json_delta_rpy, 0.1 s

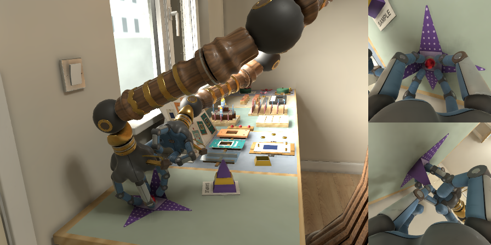R 680 366 90, 18 86 -47, 10 46 88, 15, tips 0 0 179, 34 0 132, 0 34 132, -34 0 132. L 694 425 28, -10 -37 -92, -51 82 -27, 42, tips 0 31 179, 31 0 179, 0 -30 179, -32 -1 179. Base. Camera 355 1177 444, 27 -93 -25, -96 -26 -7

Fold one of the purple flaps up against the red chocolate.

{"right": {"position": {"x": 1.5, "y": 5.6, "z": -0.6}}, "left": {"grip": 0.27, "thumb": {"thumb_x": 0.0, "thumb_y": -0.1, "thumb_z": -1.0}, "ring": {"ring_x": 0.6, "ring_y": 1.0, "ring_z": 0.1}}}
